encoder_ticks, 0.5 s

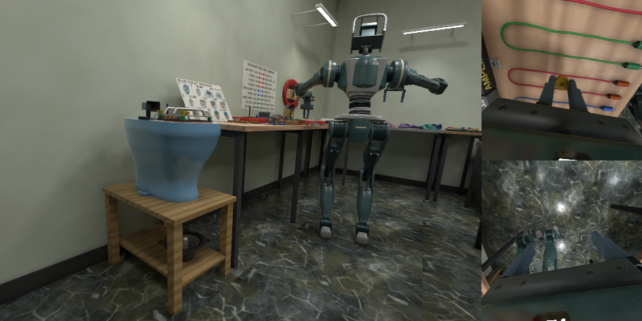R joints 58 66 -38 126 93 -115 55, 347 -298 1023, -1 0 -100, 0 -100 0, 110. L joints 68 39 -66 58 70 -90 -10, 581 349 864, 0 0 -100, -44 -90 0, 25. Torso joints 390. Base. Camera -1834 312 846, 95 26 -18, 27 -96 5
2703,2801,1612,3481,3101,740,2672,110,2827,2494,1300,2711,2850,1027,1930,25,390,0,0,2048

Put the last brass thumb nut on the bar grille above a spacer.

2701,2802,1611,3481,3100,742,2671,110,2849,2646,1319,2866,2906,957,1873,9,391,0,0,2048
